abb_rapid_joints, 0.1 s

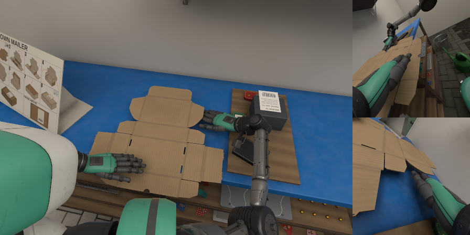R joints 34 45 -4 69 90 -72 -68, 576 -394 769, 17 19 -97, 62 74 26, 30, tips 55 104 74, 27 143 97, 4 153 101, -17 145 98, -40 121 87. L joints 35 38 -50 124 61 -58 -17, 362 -36 783, -1 -23 -97, -24 95 -22, 29, tips 55 -104 74, 27 -143 96, 5 -153 101, -17 -145 97, -40 -121 87. Torso joints 191. Base. Camera 0 -242 1513, 67 0 -74, 0 -100 0
T_ROB_R: MoveAbsJ [34.0,45.2,-3.6,68.5,89.9,-71.8,-68.4], vmax, fine, tool0;
T_ROB_R: g_MoveTo 29.6;
T_ROB_R: Set_thumb [55.1,103.8,74.3];
T_ROB_R: Set_index [27.0,143.3,97.0];
T_ROB_R: Set_middle [4.4,153.5,101.4];
T_ROB_R: Set_ring [-17.4,144.7,97.6];
T_ROB_R: Set_little [-39.7,121.4,87.2];
T_ROB_L: MoveAbsJ [34.5,38.0,-50.3,123.7,60.8,-57.6,-16.9], vmax, fine, tool0;
T_ROB_L: g_MoveTo 29.4;
T_ROB_L: Set_thumb [55.3,-104.0,74.3];
T_ROB_L: Set_index [26.6,-143.3,96.5];
T_ROB_L: Set_middle [4.8,-153.5,101.5];
T_ROB_L: Set_ring [-17.4,-144.6,97.5];
T_ROB_L: Set_little [-39.7,-121.4,87.2];
Set_torso [190.6];
Set_base [0.0,0.0,0.0];

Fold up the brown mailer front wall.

T_ROB_R: g_MoveTo 29.2;
T_ROB_R: Set_index [27.1,143.3,96.9];
T_ROB_R: Set_middle [4.4,153.5,101.3];
T_ROB_R: Set_ring [-17.5,144.4,97.8];
T_ROB_R: Set_little [-40.3,123.6,84.1];
T_ROB_L: MoveAbsJ [35.1,33.7,-51.1,126.6,48.5,-63.7,-0.2], vmax, fine, tool0;
T_ROB_L: g_MoveTo 28.8;
T_ROB_L: Set_thumb [55.3,-104.1,74.2];
T_ROB_L: Set_index [27.3,-143.7,96.5];
T_ROB_L: Set_middle [5.0,-152.9,102.4];
T_ROB_L: Set_ring [-17.6,-144.5,97.4];
T_ROB_L: Set_little [-40.1,-123.5,84.0];
Set_base [-0.2,0.1,0.0];
